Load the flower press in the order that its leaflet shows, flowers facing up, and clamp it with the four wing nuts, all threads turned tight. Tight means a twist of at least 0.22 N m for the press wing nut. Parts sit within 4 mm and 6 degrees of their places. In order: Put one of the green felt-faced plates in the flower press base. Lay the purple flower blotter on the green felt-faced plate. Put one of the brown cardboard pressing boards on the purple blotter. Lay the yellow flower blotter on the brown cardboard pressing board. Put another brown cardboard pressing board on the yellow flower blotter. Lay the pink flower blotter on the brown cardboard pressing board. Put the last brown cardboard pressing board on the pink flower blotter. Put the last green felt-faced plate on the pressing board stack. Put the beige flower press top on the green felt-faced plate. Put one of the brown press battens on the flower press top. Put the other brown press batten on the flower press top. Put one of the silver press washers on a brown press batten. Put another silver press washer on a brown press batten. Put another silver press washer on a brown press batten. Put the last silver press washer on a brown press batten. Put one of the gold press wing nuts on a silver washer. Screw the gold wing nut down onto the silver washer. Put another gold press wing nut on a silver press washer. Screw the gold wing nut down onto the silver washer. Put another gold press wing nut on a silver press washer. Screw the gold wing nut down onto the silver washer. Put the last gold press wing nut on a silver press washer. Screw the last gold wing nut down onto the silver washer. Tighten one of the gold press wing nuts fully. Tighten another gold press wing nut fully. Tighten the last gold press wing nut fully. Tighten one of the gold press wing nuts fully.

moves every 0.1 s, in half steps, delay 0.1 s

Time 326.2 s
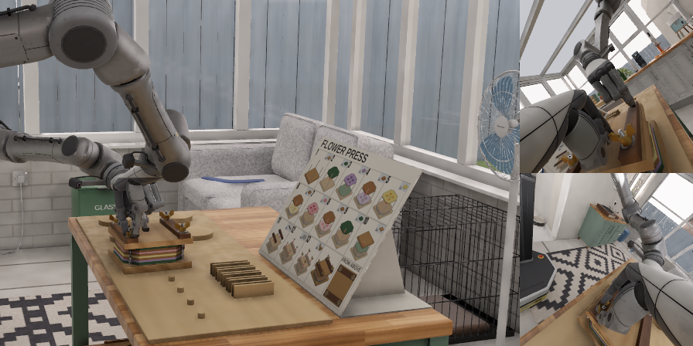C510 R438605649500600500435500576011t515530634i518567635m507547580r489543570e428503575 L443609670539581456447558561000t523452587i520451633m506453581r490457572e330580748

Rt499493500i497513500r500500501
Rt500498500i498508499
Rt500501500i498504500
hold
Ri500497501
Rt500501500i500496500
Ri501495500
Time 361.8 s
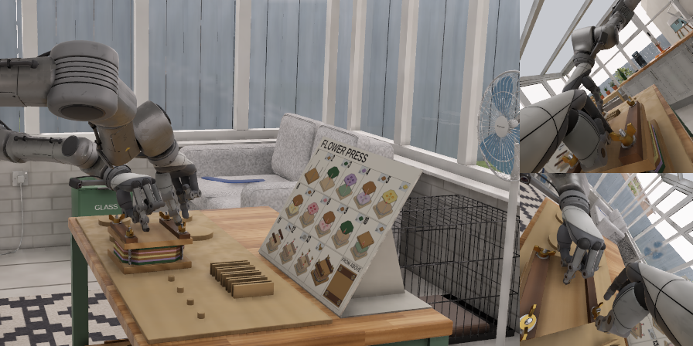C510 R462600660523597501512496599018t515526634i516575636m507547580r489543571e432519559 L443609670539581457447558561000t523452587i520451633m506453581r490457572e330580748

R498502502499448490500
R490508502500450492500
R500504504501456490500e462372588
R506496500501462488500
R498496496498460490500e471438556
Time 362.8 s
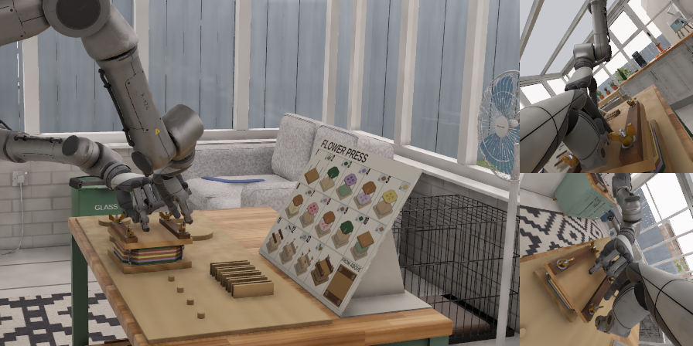C510 R462600660532593520447500585018t515526634i516575636m507547580r489543571e423492584 L443609670539581457447558561000t523452587i520451633m506453581r490457572e330580748

Re509506472
hold
hold
R500514502t500503500i500496500
R500524502t501505500i500494500
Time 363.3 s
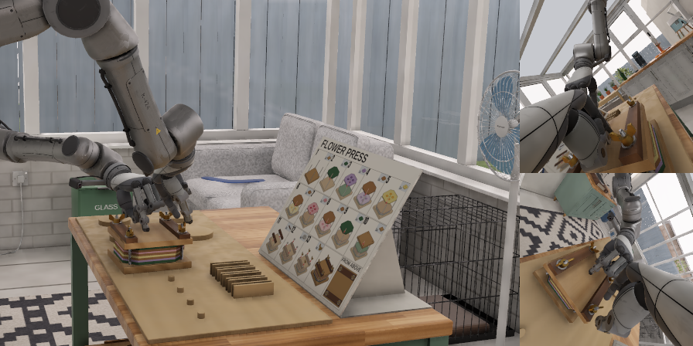C510 R462601660532593520447500585018t515527634i516575636m507547580r489543571e424493584 L443609670539581457447558561000t523452587i520451633m506453581r490457572e330580748

R500526502i500494500e518530463
R500522502t501504500i501494500e518528459
R500516502t501504500i501494500e516524461
R500510504t501504500i501494500e512518463
R500506502t500504500i500494500e510512467
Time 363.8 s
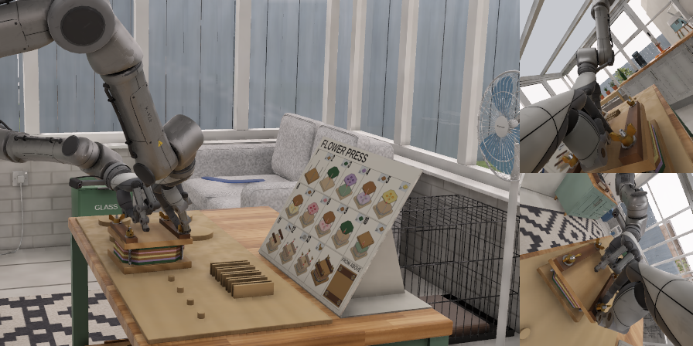C510 R462605660532593520447500585006t516534634i517565636m507547580r489543571e426498581 L443609670539581457447558561000t523452587i520451633m506453581r490457572e330580748

Rt500499500i500494500
Rt500499500i501493500
R500506502498502500500t500507498i501492497
R502506502496516506500t502521493i504480491m500500498r500500498
R502506504493532512500t504532487i507469483m500500496r500500497
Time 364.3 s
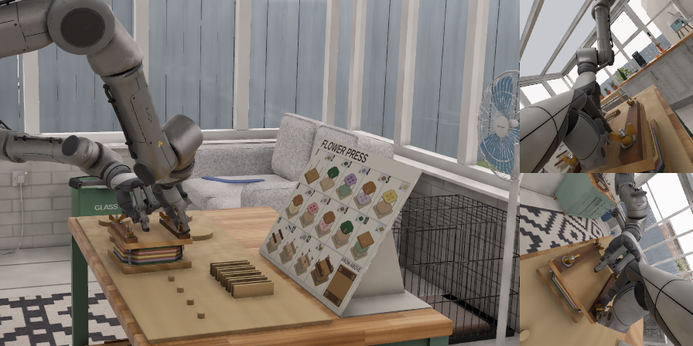C510 R462605660531593517452500587002t516535634i517561636m507547579r489543571e426498581 L443609670539581456447559561000t523452587i520451633m506453581r490457572e330580748

R502504504493540516500t504534485i507466481r500500497
R500504504493542518500t504533485m500500497r500500497
R502504504493542518500t504534485i507468483m500500497r500500497
R504504504495540518500t504534485m500500497r500500497
R502504502497526510500t504534485m500500497r500501497
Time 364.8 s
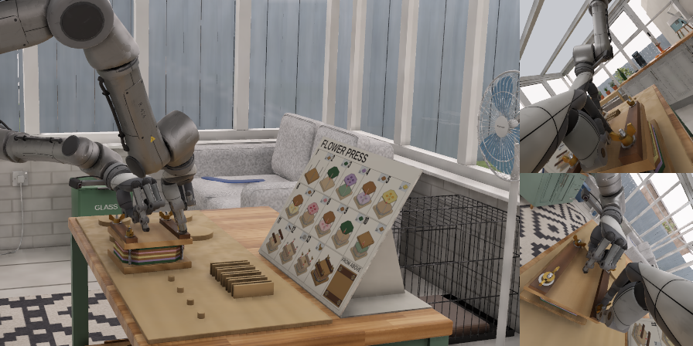C510 R462605661518598503486500599002t516536634i517560635m507547574r489543565e424496585 L443609670539581456447558561000t523452587i520451633m506453581r490457572e330580748

Rt504535484m500500497r500501497
Rt504535484m500500497r500501497
Rt504535484m500500497
R500504502500506502500t504534485m500500497r500501498
R502504502501526514500t504534485m500501498
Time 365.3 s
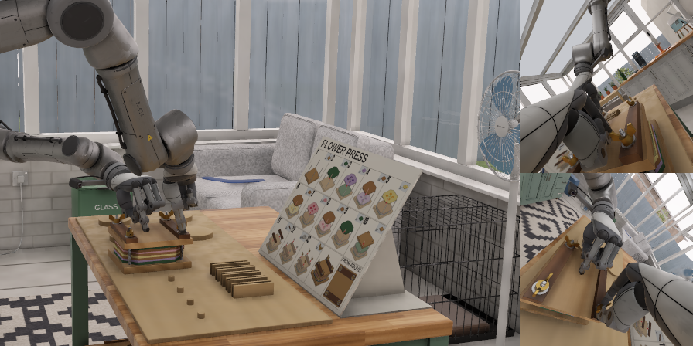C510 R463605661517599501492500600001t516536634i517560635m507547569r489545561e425496584 L443609670539581456447558561000t523452587i520451633m506453581r490457572e330580748

R504504502499544522500t504534485m500501498r500502499
R504504502499534516500t504534485
Rt504534484
Rt504536484i506467483
Rt504536484
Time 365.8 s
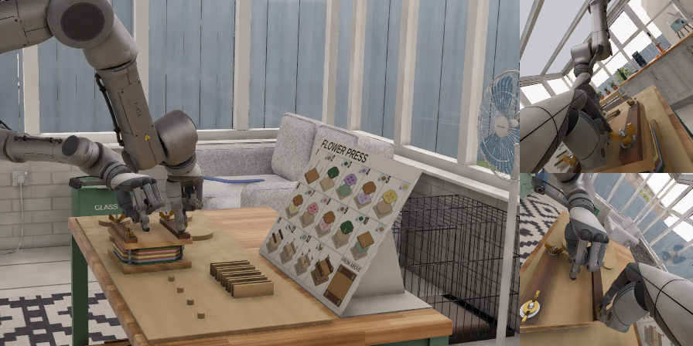C510 R463605661506600499512500599002t516536634i518560635m507548568r489547560e425496584 L443609670539581456447559561000t523452587i520451633m506453581r490457572e330580748

R498504500500506502500t504536484
R500504502500520506500t505537483
R500506502501532512500t505537483i506466482
R500504500501524510500t505538483i505467482
R498504500500512504500t505538483
